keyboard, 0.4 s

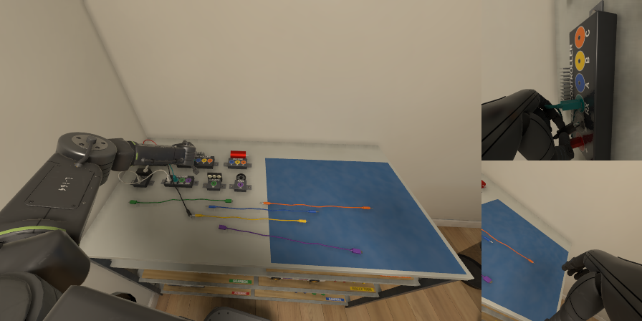R 475 312 105, 0 100 0, 23 0 97, 81, tips 13 -10 103, 18 89 104, 3 90 105, -11 90 102, -24 88 86. L -264 579 595, -65 71 28, -39 0 -92, 1, tips 14 -28 91, 15 -47 93, 6 -38 54, -9 -36 48, -18 -34 44. Base. Head 13 46. Camera 622, 0 72 70, 100 0 0

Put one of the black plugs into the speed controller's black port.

L> d7 s3 x1 thumb 0 -3 -2 index 0 2 -1 middle 0 0 -1
